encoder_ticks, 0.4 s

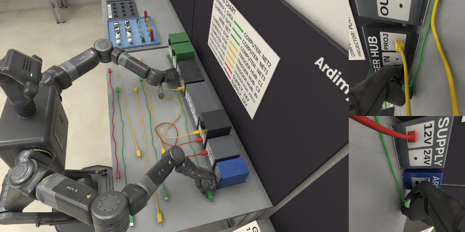R joints 111 40 -120 89 40 -72 47, 643 -351 895, 10 -70 -71, 99 9 5, 3, tips 15 34 124, 15 61 125, 6 43 74, -10 40 65, -21 40 59. L joints 101 40 -104 86 35 -79 41, 650 350 893, 6 71 -71, -100 3 -5, 3, tips 15 -33 124, 16 -58 125, 6 -44 72, -10 -41 64, -21 -39 58. Torso joints 213. Base. Camera 430 -623 1777, 15 61 -78, 97 -23 0
3313,2502,678,3066,2506,1227,2584,3,15,34,124,15,61,125,6,43,74,-10,40,65,-21,40,59,3192,2508,860,3023,2442,1148,2511,3,15,-33,124,16,-58,125,6,-44,72,-10,-41,64,-21,-39,58,213,0,0,2048

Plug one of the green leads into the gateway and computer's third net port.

3313,2502,678,3066,2506,1227,2584,0,17,52,118,18,46,119,6,43,69,-10,40,61,-21,40,55,3192,2508,860,3023,2441,1148,2511,0,16,-41,122,17,-53,123,6,-44,68,-10,-41,60,-20,-39,55,213,0,0,2048
